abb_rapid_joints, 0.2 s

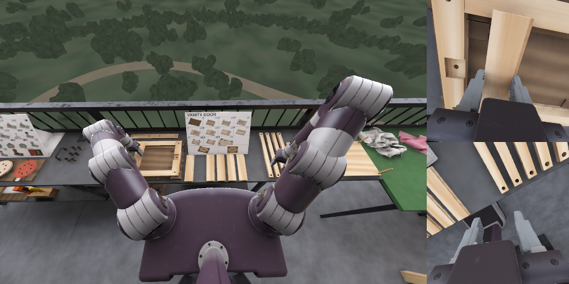R joints 35 39 4 132 5 5 -21, 303 -358 196, 1 0 -100, -33 -94 0, 53. L joints 37 70 17 57 1 37 -39, 456 485 75, -1 -2 -100, -2 -100 2, 44. Torso joints 824. Base. Camera 12 -1 906, 53 -1 -85, -3 -100 0
T_ROB_R: MoveAbsJ [35.5,38.7,3.7,131.8,4.7,5.3,-20.7], vmax, fine, tool0;
T_ROB_R: g_MoveTo 53.2;
T_ROB_L: MoveAbsJ [37.1,69.8,16.6,57.3,0.8,37.2,-38.7], vmax, fine, tool0;
T_ROB_L: g_MoveTo 44.1;
Set_torso [824.2];
Set_base [0.0,0.0,0.0];

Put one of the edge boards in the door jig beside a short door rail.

T_ROB_R: MoveAbsJ [35.5,38.8,3.7,131.7,4.6,5.3,-20.6], vmax, fine, tool0;
T_ROB_L: MoveAbsJ [39.2,76.6,12.5,49.6,0.2,41.7,-40.4], vmax, fine, tool0;
T_ROB_L: g_MoveTo 34.2;
